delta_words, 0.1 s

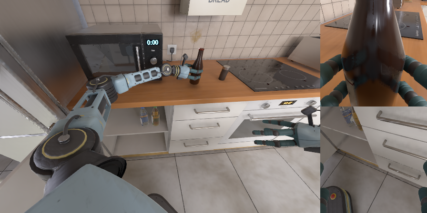R 403 358 239, -55 63 55, 80 21 56, 112, tips 19 -66 131, 19 66 131, -19 66 131, -19 -66 131. L 217 290 619, 90 21 39, 40 0 -92, 55, tips 19 35 130, 19 -37 131, -19 -36 131, -19 36 131. Head 40 43. Camera 1242, 0 68 73, 100 0 0

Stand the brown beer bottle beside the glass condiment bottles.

R right 0 tipaway 0 L left 14 up 16 near 62 cw 8 close 15t500477495i500536489m500534489r500465490
